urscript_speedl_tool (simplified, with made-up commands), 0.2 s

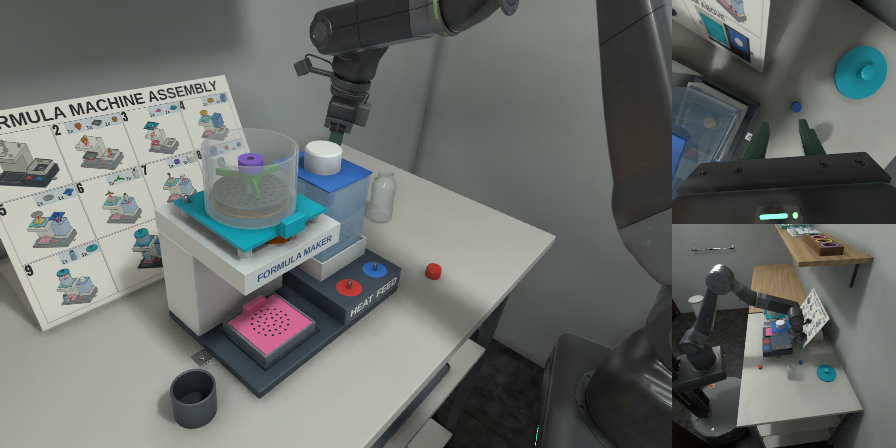R 26 363 802, -14 99 1, 14 1 99, 42. Base. Camera 516, 5 54 84, 100 -9 0

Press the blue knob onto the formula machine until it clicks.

speedl(in_tool([-0.041, 0.088, 0.213, 0.10, 0.10, -0.56]), a=5)
rq_move(159)
set_base([0.000, 0.000, 0.00])
